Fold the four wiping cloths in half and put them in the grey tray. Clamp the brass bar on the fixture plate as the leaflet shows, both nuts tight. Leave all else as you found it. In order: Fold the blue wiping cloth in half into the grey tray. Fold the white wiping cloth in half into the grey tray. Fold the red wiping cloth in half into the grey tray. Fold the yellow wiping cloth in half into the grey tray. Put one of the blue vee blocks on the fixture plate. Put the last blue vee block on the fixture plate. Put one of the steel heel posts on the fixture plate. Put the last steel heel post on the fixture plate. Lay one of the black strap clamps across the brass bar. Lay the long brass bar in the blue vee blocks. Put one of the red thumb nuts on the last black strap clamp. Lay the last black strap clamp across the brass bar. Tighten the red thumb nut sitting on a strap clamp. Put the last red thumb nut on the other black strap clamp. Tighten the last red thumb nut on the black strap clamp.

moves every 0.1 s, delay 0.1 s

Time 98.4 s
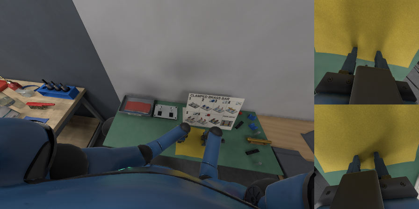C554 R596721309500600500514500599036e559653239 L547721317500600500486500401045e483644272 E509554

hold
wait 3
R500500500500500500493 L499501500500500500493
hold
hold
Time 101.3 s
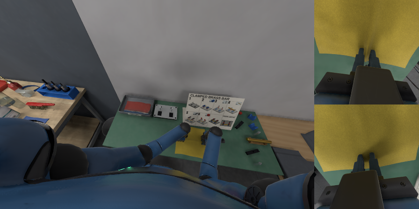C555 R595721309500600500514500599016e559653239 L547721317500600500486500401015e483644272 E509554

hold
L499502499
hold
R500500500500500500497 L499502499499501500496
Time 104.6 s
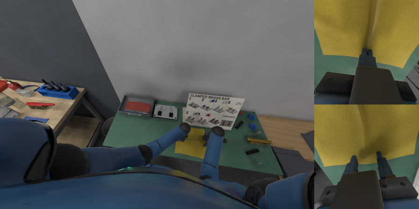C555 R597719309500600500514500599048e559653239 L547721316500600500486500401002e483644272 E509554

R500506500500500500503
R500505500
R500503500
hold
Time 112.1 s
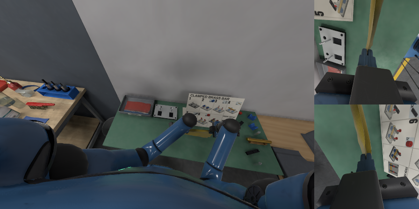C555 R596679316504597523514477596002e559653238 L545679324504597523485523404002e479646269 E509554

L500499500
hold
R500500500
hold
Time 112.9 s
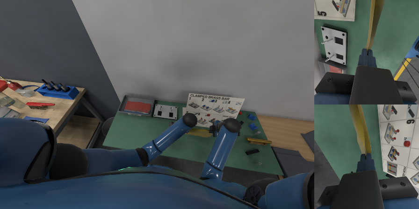C555 R596678316504597524514476596002e559653238 L545678324504597524485524404002e479646268 E509554

hold
hold
hold
hold
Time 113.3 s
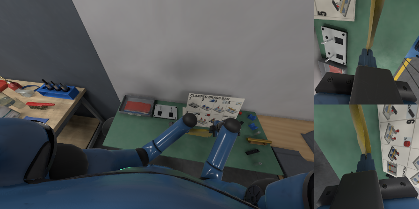C555 R596678316504597524514476596002e559653238 L545678324504597524485524404002e479646269 E509554

hold
hold
B500506500
B500516500
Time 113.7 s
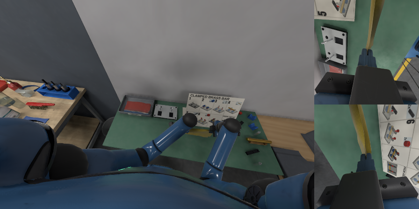C555 R596678316504597524514476596002e559653238 L545678324504597524485524404002e479646268 E509554

B500528500
B500538500
B500546500
B501552500
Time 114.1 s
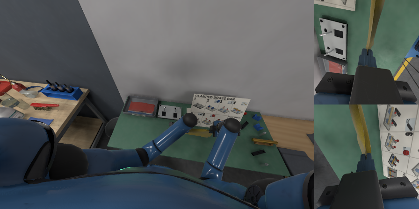C554 R595678316503597524514476596002e560653238 L545678324503597524485524404002e480646268 E509554

B501556499
B500559499
B500558500
B501556500
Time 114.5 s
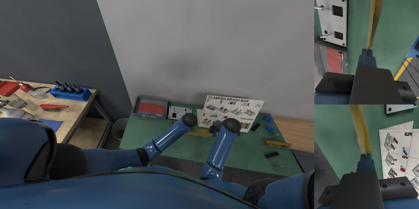C555 R596678316504597524514476596002e562653237 L545678324504597524485524404002e482646268 E509554

B501551500
B500546500
B500537500
B500527499
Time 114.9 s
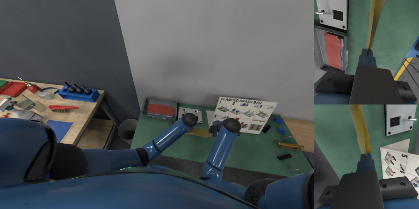C555 R597677316504597523514476596002e562653237 L546678324504597524486524404002e483646268 E509554

B500517500
hold
hold
hold
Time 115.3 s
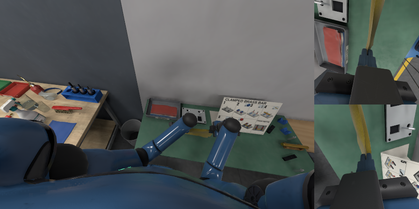C555 R596677316504597524514476596002e560653238 L546678324504597524486524404002e480646268 E509554

hold
hold
hold
hold
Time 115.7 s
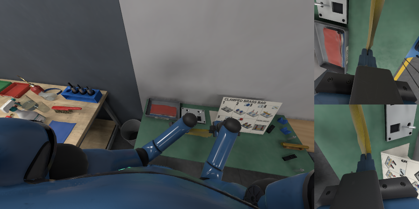C555 R596678316503597524514476596002e559653238 L545678324504597524485524404002e479646268 E509554

hold
hold
R501500500
R497500502 L497500502
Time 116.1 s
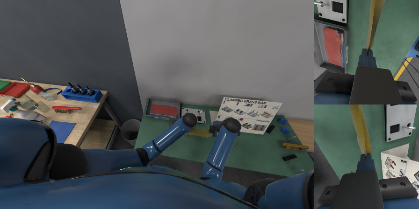C555 R596678316504597524514476596002e559653238 L545678324504597524485524404002e479646269 E509554

R491499504 L491499504
R484498507501500500500 L484499506501500500500
R479498509502500500500 L478499509502500500500
R474499512502500500500 L474498512502500500500
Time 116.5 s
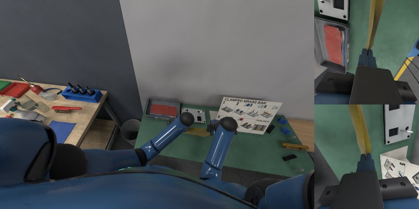C555 R591677318504597524514475596002e558653238 L540678326504597525485525404002e477647268 E509554

R471499514502500500500 L471498514502500500500
R470498514503500500500 L469498515502500500500
R469498514503500500500 L469499514502500500500
R469498514502500500500 L470498514503500500500
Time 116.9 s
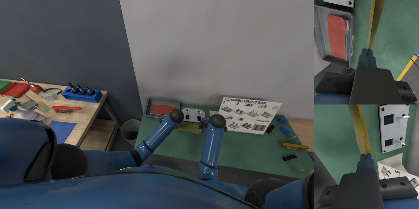C555 R578677324504596527514472595002e557653238 L528677332504596527485528405002e470649267 E509554

R469498515502500500500 L469498514
R469498515503500500500 L469498515502499500500
R469498514 L470498515503499500500
R470498514502499500500 L470498515503500500500
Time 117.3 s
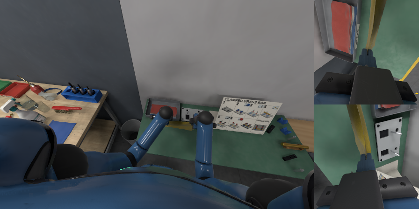C555 R565676331505595530514469594002e557653240 L514676339505595530486531406002e464650265 E509554

R470498515503499500500 L470498515502500500500
R472498516503500500500 L472499516502500500500
R474499517503500500500 L474499517503500500500
R478499520503500500500 L477499519503500500500
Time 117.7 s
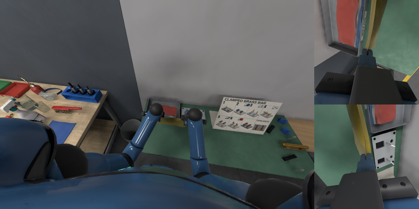C555 R552676338505594534514466593002e556652244 L502676345505594533486534407002e459651264 E509554

R481499522503500500500 L481498522503500500500
R484498524503500500500 L484498524504500500500
R485499525503500500500 L485499525504499500500
R486499525504500500500 L486500525503499500500
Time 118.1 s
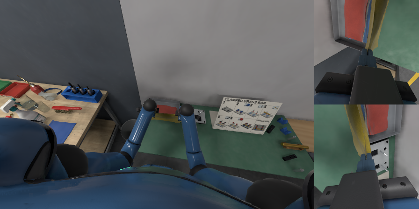C555 R544675348506593537514462592002e553651252 L493675355506592538486538409002e458651266 E509554

R488499525504500499500 L488499525504500500500
R491499525504500499500 L491499525504500499500
R495499526503500500500 L495499526504500499500
R499500527503500500500 L499500527503500500500
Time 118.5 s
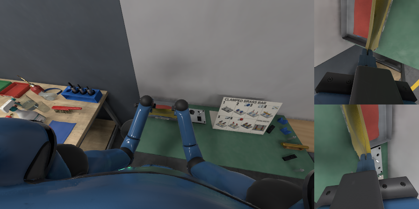C555 R539675359507591542513458590002e551649259 L489675367506590542487543410002e458650271 E509554

R503500528504500500500 L502501528503500500500
R504501528504500500500 L504500528503500500500
R504501528503500499500 L504500528503500499500
R504500527503500499500 L504501528504500499500
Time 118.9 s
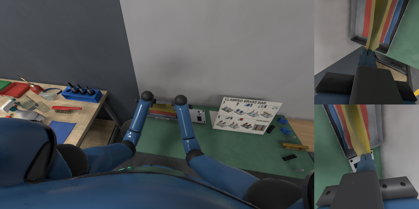C555 R540676371507589546513454588002e550646267 L489675379506589546487546412002e460647279 E509554

R504501526503500500500 L504501526
R504502523 L504502523502500500500
R503503521502500500500 L503504521502500500500
R503505518 L503505518
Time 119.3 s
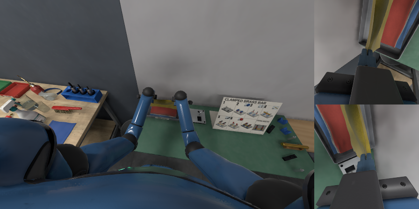C555 R542677382507587548513451586002e550642276 L491677390507587549487549414002e462644287 E509554

R503506516 L503506516
R503506515 L502507514
R502507514 L502506514
R502507514 L502507514
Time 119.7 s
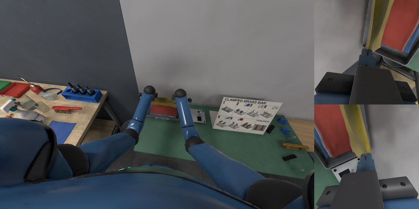C555 R543680390507587549513450586002e549639282 L492680397507587549487549414002e464641292 E509554

R502507514 L502507515
R502506515 L502507514
R502506514 L502506513
R502506511 L502505512
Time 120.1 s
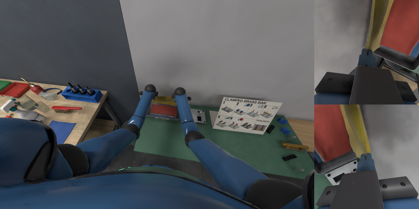C555 R544683396507587549513450586002e549635287 L493683404507587549487550414002e465637298 E509554

R502505509 L501505509
R501504506 L501504506
R501503505 L501503505
R501503504 L501502504
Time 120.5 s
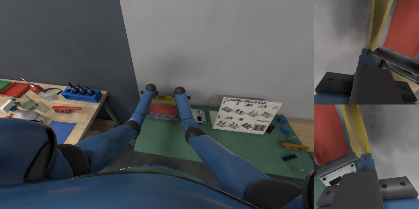C555 R544685400507587549513450586002e549632291 L494686408507587549487550414002e466634302 E509554

R501503504 L501503504
R501504504 L501505504
R500505503 L500506503
R500507501 L500506501
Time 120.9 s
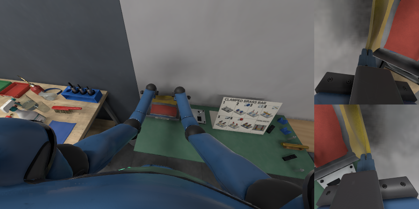C555 R545687402507587549513450586002e549630294 L494688410507587549487550414002e467633304 E509554

R499507497 L500506497
R499506492 L499506492
R498506487 L498506487
R498506484 L498506484
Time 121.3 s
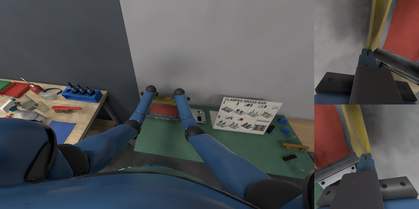C555 R544691400507587549513450586002e549631292 L494690408507587549487550414002e466633303 E509554

R498505484 L498505484
R497505484 L497506484
R497506485 L497507484
R498507485 L497507485
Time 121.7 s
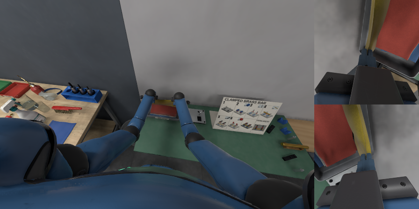C555 R543693393507587549513450586002e549636286 L493693401507587549487550414002e465638297 E509554

R498508485 L498507486
R498508485 L498508486
R498509486499500500500 L498509486
R498511487 L498510487499500500500
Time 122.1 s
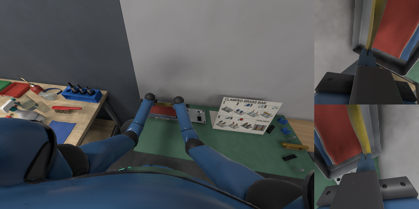C555 R542697387507587549513450586002e550640279 L492697394507587549487550414002e463642290 E509554

R498512489499500500500 L498512488498500500500
R498513489498500500500 L498512489498500500500
R498513489 L498513489
R498512490498500500500 L499513490498500500500
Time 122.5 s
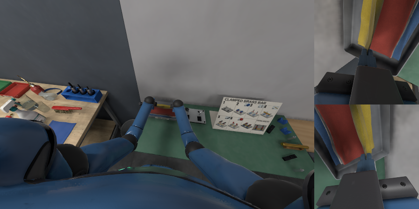C555 R541702382507588547513453587002e550642276 L491702389507588547487548413002e462644286 E509554

R499512491498500500500 L499512491497500501500
R499512492497500501500 L499512492497500501500
R499512492497500501500 L499512492497500500500
R499511493497500500500 L499512493497500500500
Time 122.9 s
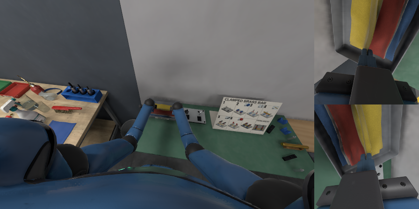C555 R541708378506590543513456589002e550643274 L490708386506590544487544411002e462645285 E509554

R499511493496500500500 L498511493496500501500
R499509493495500501500 L499509492495500501500
R499507492495500501500 L499507491495500501500
R499505491494500501500 L499505492495500501500
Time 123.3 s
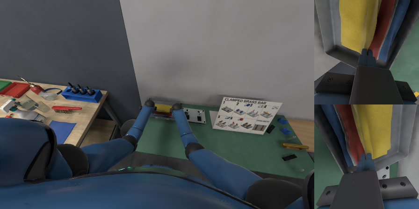C555 R541712375506592538514462591002e550643275 L490712382505593537487538408002e462645285 E509554

R499504492495500501500 L499503493495500501500
R499502495496500501500 L499502495496500500500
R499501497497500500500 L499501497497500500500
hold
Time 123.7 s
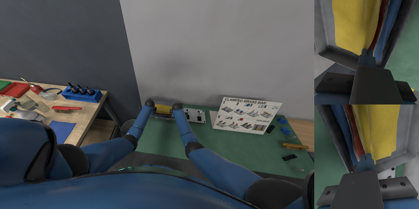C555 R540714372504595531514468594002e550642276 L489714379505595531486532406002e462644286 E509554

R500500499 L500500499
hold
hold
hold
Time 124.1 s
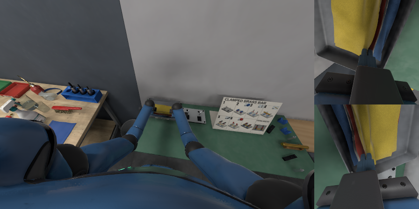C555 R540714372505595531514469594002e549642276 L489714379504595531486531406002e462644286 E509554

R500500500500500500510 L500499500500500500510
R500500500500500500505 L500499501500500500505
R500499500500500500511 L500499501500500500511
R500499501
R500499501500500500516 L500499500500500500508
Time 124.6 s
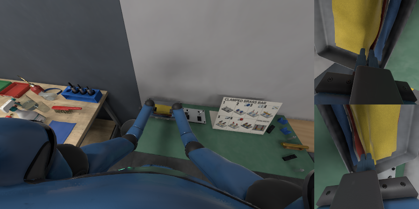C555 R540714372505595531514469594006e550642276 L490714379504595531486531406005e462644286 E509554

R500498501
R500498500 L500498500
R500498499 L500497500
R500497498 L500497499
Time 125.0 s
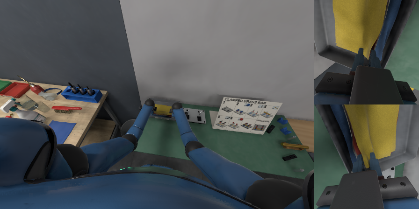C555 R540713372505595531514469594018e549642277 L490713380504595531486531406017e462644287 E509554

R500493497 L500494497499500500500
R499490496 L499491495
R499488495499500501500 L499488495
R499487494 L499487494499500500500
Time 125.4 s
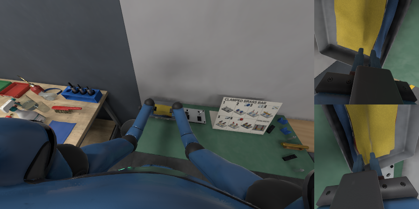C555 R540710371505595531514469594018e550643275 L489710378504595530486530406017e462645285 E509554

R500486493498500500500 L500485493498500501500
R501485491497500500504 L501484491498500501505
R503481489496500500500 L503482489496500501500
R505479486495500501508 L505479486495500501509
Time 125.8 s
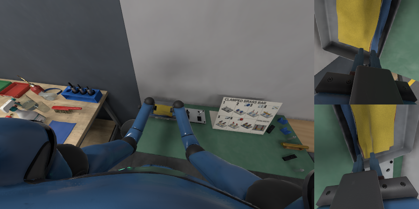C555 R540703367504596527514472595018e550644273 L489703375504596527486528405017e461646283 E509554

R506478485494500501500 L506477485494500500500
R506479485494500501509 L506479485494500500500
R505482488495500501500 L505482488495500501500
R504487491497500500500 L503487491497500501500
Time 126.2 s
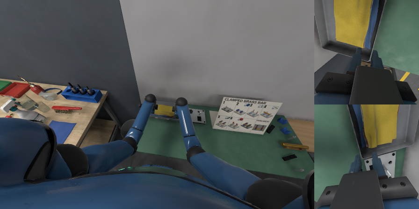C555 R542694361502598520514480597028e551645271 L492694369503598520486520403026e462646283 E509554

R502494495498500500500 L502494496498500500500
hold
hold
hold
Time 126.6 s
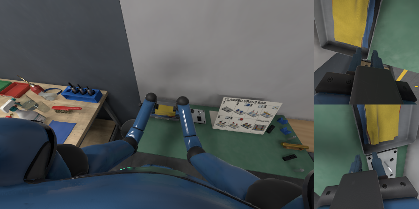C555 R543692359502598517514483597028e552645270 L493692367503598517486517403026e463646283 E509554

R500498499500502500500 L500498498500498500503
R501496497501504501503 L500496497500496499505
R501495495502508502500 L500495495501493498500
R502494492502511503506 L500493493501489497508
